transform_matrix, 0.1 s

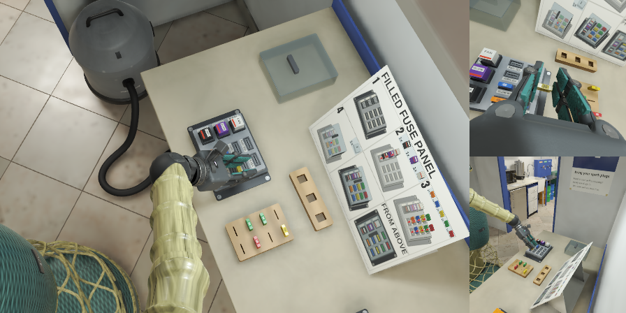R 723 -26 121, 73 -7 -68, -9 -100 0, 28. Camera 495 -358 1297, 18 29 -94, 88 -47 2
matrix: 0.674 -0.091 0.733 0.723 -0.059 -0.996 -0.070 -0.026 0.737 0.004 -0.676 0.121; gripper: 0.028

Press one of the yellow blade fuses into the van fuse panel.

matrix: 0.673 -0.087 0.734 0.722 -0.059 -0.996 -0.064 0.006 0.737 0.000 -0.676 0.107; gripper: 0.000
